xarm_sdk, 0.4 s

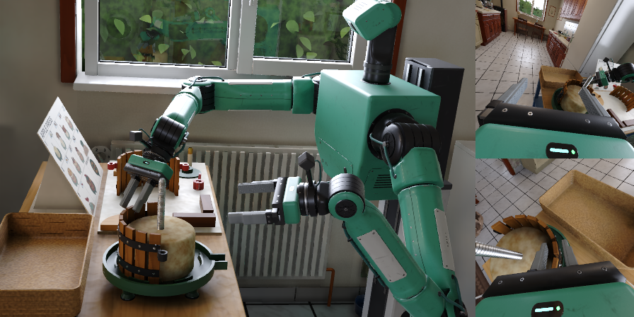R 713 89 175, 49 48 -73, 69 -72 0, 30. L 539 417 312, 88 -42 -20, -40 -91 13, 110. Base. Camera 889 1539 801, -27 -91 -32, -96 26 7
right.set_servo_cartesian([712.8, 89.0, 175.0, -179.6, -43.1, 43.5])
right.set_gripper_position(230)
left.set_servo_cartesian([539.2, 416.9, 312.4, 147.4, -76.4, 7.8])
left.set_gripper_position(850)
base.move(0.0, 0.0, 0.0)

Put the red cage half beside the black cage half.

right.set_servo_cartesian([694.3, 24.0, 216.5, -179.9, -43.8, 43.2])
left.set_servo_cartesian([538.6, 416.5, 312.9, 147.6, -76.4, 7.5])
base.move(0.1, 0.0, 0.0)
